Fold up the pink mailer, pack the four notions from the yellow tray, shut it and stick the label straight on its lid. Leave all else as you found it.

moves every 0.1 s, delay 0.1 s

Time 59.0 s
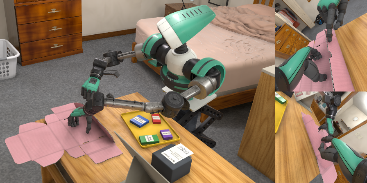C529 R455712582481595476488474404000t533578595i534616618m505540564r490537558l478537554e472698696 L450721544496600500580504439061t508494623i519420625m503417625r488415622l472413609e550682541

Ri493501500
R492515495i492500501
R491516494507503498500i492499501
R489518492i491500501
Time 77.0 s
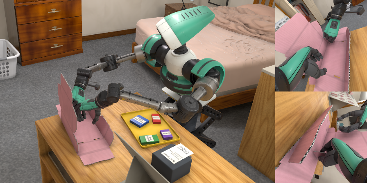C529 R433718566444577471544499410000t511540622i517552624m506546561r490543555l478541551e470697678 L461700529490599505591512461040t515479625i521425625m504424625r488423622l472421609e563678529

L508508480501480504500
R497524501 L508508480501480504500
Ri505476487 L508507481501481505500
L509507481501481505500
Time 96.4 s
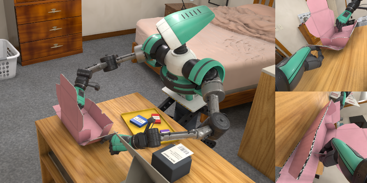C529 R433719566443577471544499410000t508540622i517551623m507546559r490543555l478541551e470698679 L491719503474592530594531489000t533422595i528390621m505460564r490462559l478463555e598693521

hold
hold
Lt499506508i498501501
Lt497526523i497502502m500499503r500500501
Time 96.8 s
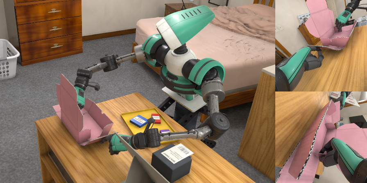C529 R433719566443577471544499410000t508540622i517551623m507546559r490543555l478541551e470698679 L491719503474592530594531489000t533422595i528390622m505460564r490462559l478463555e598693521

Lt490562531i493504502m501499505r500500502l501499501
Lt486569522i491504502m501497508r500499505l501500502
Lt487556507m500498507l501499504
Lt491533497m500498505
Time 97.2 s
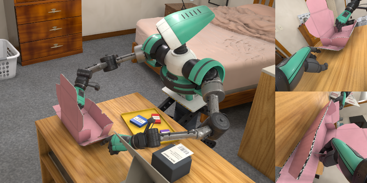C529 R433719566443577471544499410000t508540622i517551623m507546559r490543555l478541551e470698679 L491719503474592530594531488035t525476627i521394624m506459569r490462561l478462556e598693521

Lt494519496i497500500r500499502
Lt495516495i497500499
Lt496514495i497500499l500499501
L499498501498503498500t497496500i499510502r500499502
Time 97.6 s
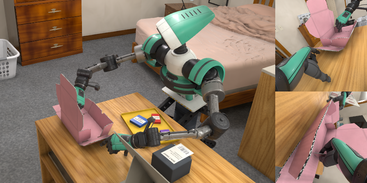C529 R433719566444577471544499410000t508540622i517551623m506546559r490543555l478541551e470698679 L491718503474592530594531488066t517507624i515395624m506457574r490461564l478462559e598693521

L500484506495507496500t499491501i501511502
L498475512493504498500t500489502e504485496
L495479518494494501500t501493500i501505500
L494487522496487505500t500495500i500503500
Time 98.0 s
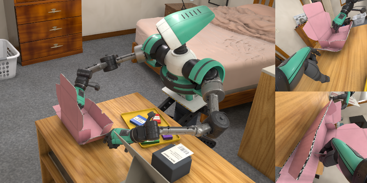C529 R433719566444577471544499410000t508540622i517550623m507545559r490543555l478541551e470698679 L491712505478594525594527482056t515502624i515406626m506457574r490460566l478461560e598690520

L493490524497484507500i500502500
L493491523497484507500
L494494523497484507500t500501500i500498500
L495498522496484507500t500503500i500496500
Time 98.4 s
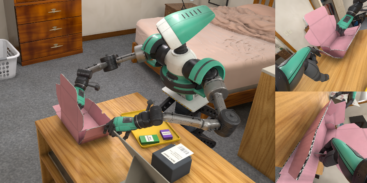C529 R433719566443577471544499410000t508540622i517550623m506545559r490543555l478541551e470698679 L490706515465593514594535500050t515498624i515410626m506457574r490460566l478461560e609687520

L496500522496484507500t500504500i500496500
L496500522496484508500i501497500
L495501522496484508500i501498500
L494501523495484507500t500502500i501497500
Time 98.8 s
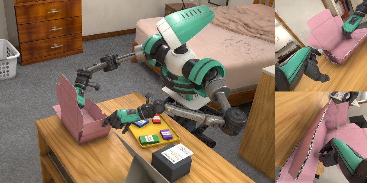C529 R433719566443577471544499410000t508540622i517550623m506545559r490543555l478541551e470698679 L489704524453589500587546518055t515501624i514405626m506457574r490460566l478461560e616686521

L492501523495484507500i501497500
L489503525494484506500
L485506527492484505500
L480505521493487503500t500495500i500504500e459526506
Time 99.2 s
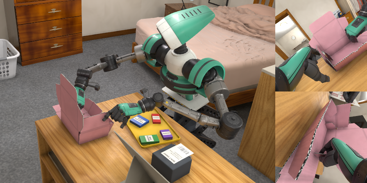C529 R433719566443577471544499410000t508540622i517550623m506545559r490543555l478541551e470698679 L487703534446582483576556532059t515503624i515402625m506457574r490460566l478461560e611694522

L476504506497492500500
L472502493500497498500t500495500i501505500
L471503488501499497500t500496500i502504500
L474505490502502494500t500498500i502500500
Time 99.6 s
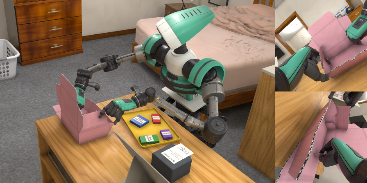C529 R433719566443577471544499410000t508540622i517550623m506546559r490543555l478541551e470698679 L480703538446579472570561538053t515499624i513406625m506457574r490460566l478461560e598701524

L481507494504507490500t501487500i502511501m500500498r500500498l501500499
R498524500 L487508497506511487500t502478500i503520501m500500497r500500497l501500497
L490508498506512486500t501486500i502513501m500500497r500500497
L491508498506511486500t501493500m500500497r500500497l500500497
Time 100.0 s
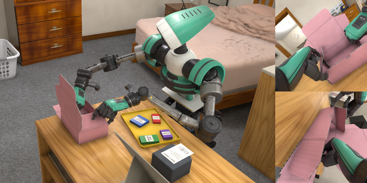C529 R433719566443577472544499410000t507540622i517550623m506546559r490543555l478541551e470698678 L473704537453586479578552534040t515490624i514414626m506457573r490460565l479461559e591699524

R498524499 L491509498507509484500t500496500i501504500m500500497r500500497
L490510499507508483500m500500497l500499498
L490511499506508482500t500493499i502505499m500500497r500499498l500499498e478486500
L490512499505506481500t501494499i502503499r500499498
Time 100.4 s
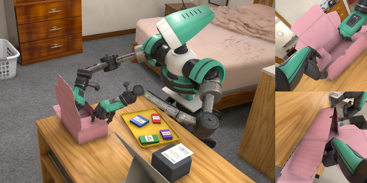C529 R433719566443577472544499410000t507540622i517550623m506545559r490543555l478541551e470698679 L472705538469595490591533527037t515489625i514418626m506457569r490460561l478460555e586694523

R498525499 L491512498503503481500t501496500i502502500r500499499
L492513498502500481500t500497500i501500500m500500501
L493514497501498480500t500501501i500496501m500500503r500500502l500500502
L493514495501495481500t500506500i500492500m500500506r500502503
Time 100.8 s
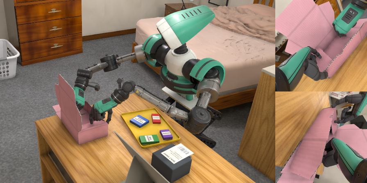C529 R433719567443577471544499410000t506539622i517550623m506545559r490543555l478541551e470698679 L471708538492600495597509523037t515490624i515418625m506457567r490459560l478460554e576689525

L494512493500491483500t500507500i500492500m500500506r500502504l501502504
L498510492499495487500t501504500i500495500
L504507492499506494500t500503500i499495500r500500502l501501503
L507505492499515499500t500501500
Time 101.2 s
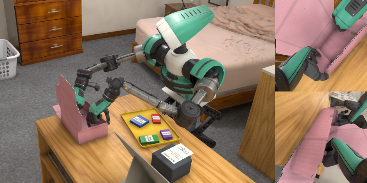C529 R432719567443577471544499410000t506539622i517549623m506545559r490543555l478541551e470698679 L470711537514599494595489531047t515496625i516411625m506457574r490461564l479461558e566685529

L507505492499518501500r500499501
L503505492499518501500i499501500r500499501
L501505491499518501500i499503500r500499501
L499505491499519502500t500496500i499507500
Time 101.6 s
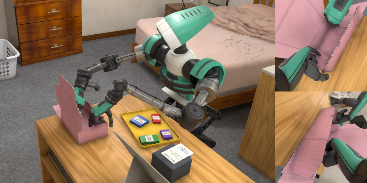C529 R433720567443577472544499410000t506539622i517548623m506545559r490543555l478541551e470698679 L473711535511599489599490509051t515497625i515405625m506457574r490460565l479461559e571686526

L499505491499519502500
L498505491499518503500i500507501e508500497
L496505490500518504500t500497500i500507501
L495505490500518505500t500497500
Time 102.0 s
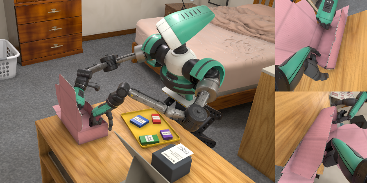C529 R433720567443577472544499410000t506539622i517548623m507545559r490543555l478541551e470698679 L473712533503599485598494483046t515494625i515408625m506457574r490460566l479461560e574687525

L494506491501518505500t500501500i500501500
L494506491501518505500t500495500i500507500m500500499r500500499l500500499
L494506491501518506500m500500498r500500498l500499498
L494506493497515503500t500494500i500507500m500500497r500500497
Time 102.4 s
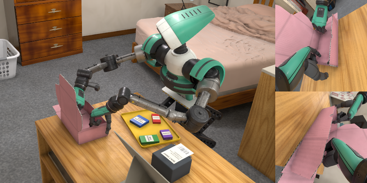C529 R433720567443577472544499410000t506539622i517548623m507545559r490543555l478541551e470698679 L471712530492599486591501458042t515492625i515412625m506457574r490460566l479461559e575689525

L494507496491510497500t500494500i500507500l500499498
L494508498486506493500t500495500i500508500m500500498
L494508499483505492500t500495499i500508500
R499524498 L494510500483505492500t501495499i501508499r500499499
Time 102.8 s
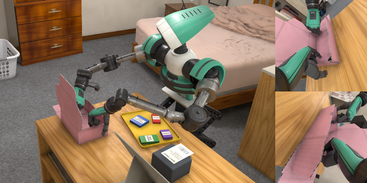C529 R433720567443577472544499410000t506539622i517548623m507545559r490543555l478541551e470698679 L470713529490597477583495444031t515484625i515418625m506457570r490460563l479460557e572688526

L494511500483505491500t501494499i501508499
L494513499483505491500t500495500i500507500l500500499
L494514498484505491500t500496500i500506500
L495511498487504494500t500496500i500506500
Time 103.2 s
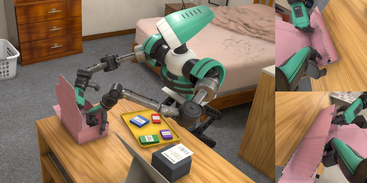C529 R433720567443577472544499410000t506538622i517548623m506545559r490543555l478541551e470698679 L468715530497589454577473442021t515477624i516425625m506457569r490459562l479460556e567684528

Lt500505501i500499501m500500505r500502503l501501503
hold
L497503496500500499500i500497500m500500502
L497503497t500494500i500501500m500500501r499499502l500500501
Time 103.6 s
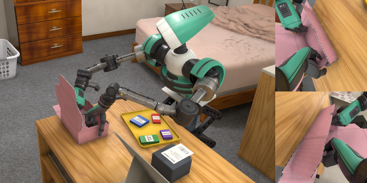C529 R433720567443577472544499410000t506538622i518548622m506545559r490543555l478541551e470698679 L468717529499583444573463443023t515479625i515426626m506457573r491460564l479461558e564684530

Lt500494500
Lt500494500i500501500r500499501
L498504497t500495500
Lt500495500
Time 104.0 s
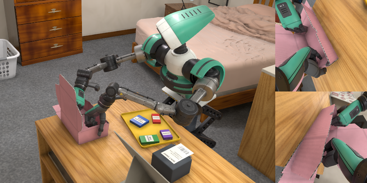C529 R433720567443577472544499410000t506538622i518548622m506545559r490543555l478541551e470698679 L468717529499583444573462443019t515475625i515425626m506457574r490460566l479461559e564683530

Lt500495499i500508499
Lt501494498i501511498m500500498r500500498l500500499
Lt501493498i501513498m500500497r500500497l500500498
Lt500492498i501512498m500500497l500500497
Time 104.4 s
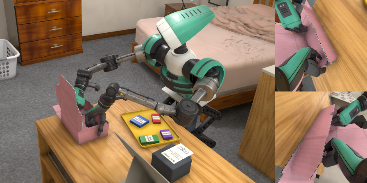C529 R433720567443577472544499410000t506538622i518548622m506545559r490543555l478541551e470698679 L468717529499583444573462443014t515470624i515427625m506457574r490460566l479461559e564684530

Lt500492498i501511498m500500497r500500497
Lt500491498i501511498m500500497r500500497l501499498
L497503498t501491498i501512497m500500497l501499498
Lt501491498i501512497m500500497r500500497l501499498
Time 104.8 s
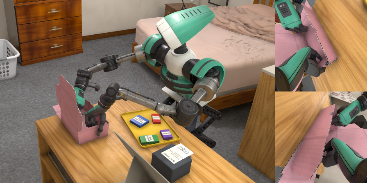C529 R433720567443577472544499410000t506538622i518548622m506545559r490543555l478541551e470698679 L468717529499583444573463443008t515467623i515431625m506457570r490460562l479461556e564684530

Lt501490497i502514496m500500497l500500498
Lt501489497i502514496m500500497r500499497l500500498
Lt501489497i502515496m500499498l500499498
Lt501488497i502515496r499499499
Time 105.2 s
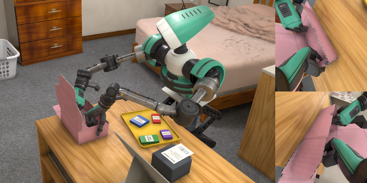C529 R433720567443577472544499410000t506538622i518548622m506545559r490543555l478541551e470698679 L468717529498583445573463443005t516465622i515433624m507457566r491460559l479460553e565684529

Lt501487496i502516495r499499500
Li502516495
Lt502486495i503517494
Lt502485495i503518494
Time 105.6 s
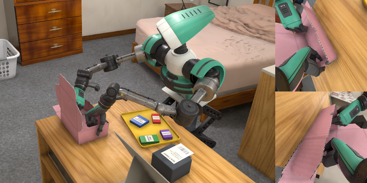C529 R433720567443577472544499410000t506538622i518548622m506545559r490543555l478541551e470698679 L468717529498583445573463442004t515464622i515434624m507456565r490458558l479459552e565684529

Li503519494
Lt502484494i503519493r500499499
Lt502483494i503520493
Lt502482493i503521492m500499499
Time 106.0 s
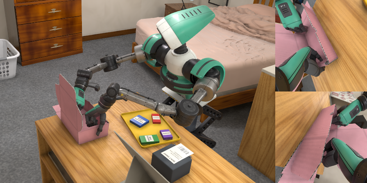C529 R433720567443577472544499410000t506538622i518548622m506545559r490543555l478541551e470698679 L468717529498583445573463442002t516463622i516436624m507456565r490458558l479459552e565684529

hold
R498522499t512527490i503483491 L496504499501499500500
R498520499t512525491i503485492 L496504499504499503500t502485495i503518494m500500499r500499499l500499499
R498517498t512523492i503487493 L497504499507499505500t502486495i503516494e510503495
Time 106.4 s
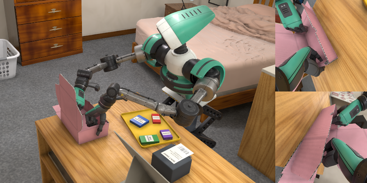C529 R433720567443577472544499410000t505538623i518547622m506545559r490543555l478541551e470698679 L468717529498584446573464442002t515463622i515437624m507455564r490457557l479459552e565684529

R499511498t512524492i502490495 L497503499508499507500t502487495i502514495
R499509499t512523492i502491496 L498504498509498507500i502511496r500500499
Rt511523492i502492496 L499509497512498508500i502509497
Rt511522492 L500515497513499507500i501507498
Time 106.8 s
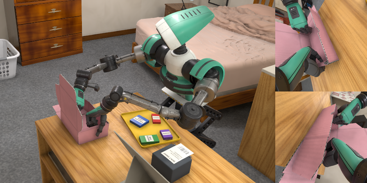C529 R432721567444578473544500410000t506536623i518546622m507545562r490543555l478541551e470698679 L467717529490589455577478440003t515466623i516441623m507454563r490457556l478458551e569686527

Rt510521493i501491495 L500522496510499504500t504484495i500504499
L500526495506499500500t504483495i501505498
L501524495
hold
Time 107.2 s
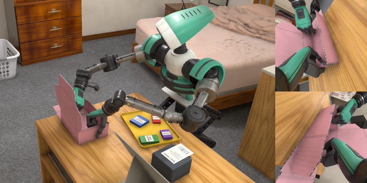C529 R432720567444578472544499410000t508536624i523545621m507546563r490543555l478541551e470698678 L467719530484592465578490439006t511470623i517445621m507454561r490456555l478458551e572689527

Ri496493496
hold
Li500501500
hold
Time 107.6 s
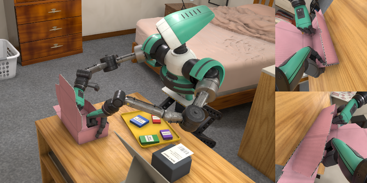C529 R432721567444578472544500410000t506537623i518546621m507546562r490543555l478541551e470698678 L467719530485592465578489439005t511470624i518446621m507454561r490457554l478458551e572689527

L498503497500500500500
hold
L498504497502500501500
Li500502499
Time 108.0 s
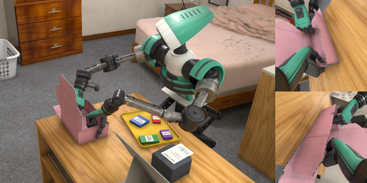C529 R432721567444578473544500410000t506537623i518546621m507545562r490543555l478541551e470698679 L467719529486592463578487439004t512469624i518446621m507454562r490457555l478458551e572689527

hold
R500509498 L499501499500500500500t504482494
hold
hold
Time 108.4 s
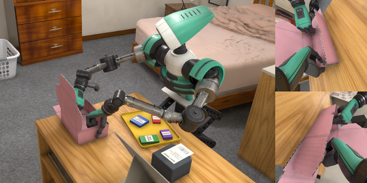C529 R432721567444578473544500410000t506537623i518546621m507545562r490543555l478541551e470698679 L467719529486592462578487439004t512469624i517446621m507454562r490456555l478458551e572689527

hold
Lt504484495
Lt502492498i500501500m500501500
Lt500500499i500499500m500500501
Lt500501500
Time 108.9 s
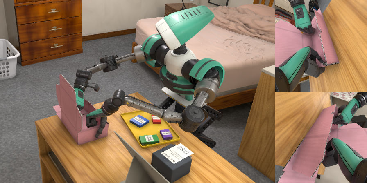C529 R432721567444578473544500410000t506537623i518546621m507545562r490543555l478541551e470698679 L467719529485591462578487439005t512469624i517446621m507454562r490457555l478458551e572689527

Rt511520493 Lt500501500i500498500
Lt500501500i500498500
Lt501501500i500497501
hold
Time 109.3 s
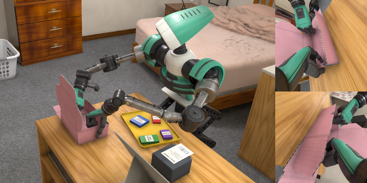C529 R432721567444578473544500410000t506537623i518546621m507545562r490543555l478541551e470698679 L466718529485592463578488439009t511472624i517443621m507454563r490457555l478458551e572689527

hold
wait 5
Li499501499
hold
L500501499503500500500
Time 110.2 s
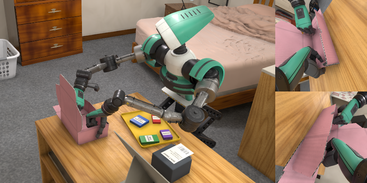C529 R432721567444578473544500410000t506537623i518546621m507545562r490543555l478541551e470698678 L466719529485592463578488439011t512473624i517441622m507454563r490457555l478458551e572689527

L501501498505500500500
L501501498504500500500
Li501502500
hold
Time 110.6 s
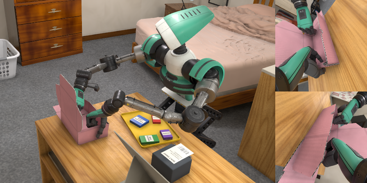C529 R432721567444578472544500410000t506537623i518546621m507545562r490543555l478541551e470698678 L467718530485593467578491438012t512474624i516441622m507454563r490457555l478458551e572689527

hold
L501510497t501505500i500495501m500501502r500502502l500501501
L503516497502500500500t502502500i499494502r500502504l500500503
L504513495507500500500i499494502m500501503r500502505
L505508493513501501500i499498501m499501504r500502506l500500502
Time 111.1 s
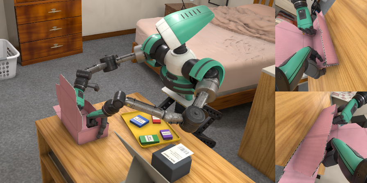C529 R432721567444578472544500410000t506537623i518546621m507546563r490543555l478541551e470698678 L467719530484593468578492438016t513476624i516436624m507454565r490457555l478458553e573690527

L505505491518502502500t502499500i499496501m499503511r500503512l501503506
Rt510519494 L506503489520502502500t502494499i499500500m500503508r500502510
L505504489520502501500t503487498i501507499m500502503r500501506l501501502
L504507490520503501500t503480496i502514497m500500497r500499500l501499497
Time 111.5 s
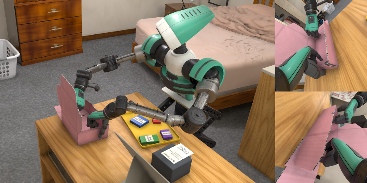C529 R433721566444578472544500410000t506537623i518547621m507545563r490543555l478541551e470698678 L468716530481598490576508435019t513478624i515433625m506455574r490459562l478461559e574691527

L504509491521504501500t504479495i502512496m500500497r500499498l501499497
L504510492520505500500i501508497r500499498l501499498
L503511493514503499500m500500497r500500498l500499498
hold
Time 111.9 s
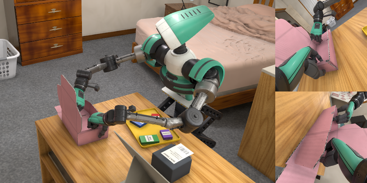C529 R433721567445578472545499410000t506538623i518547622m507545563r490543555l478541551e470698678 L469716530480597514571524433017t509479624i517442622m506452573r490455559l479459555e571693528

Lm500501496r500501499l500500498
Lm500501496l500499498
hold
Lm500501496l500499498
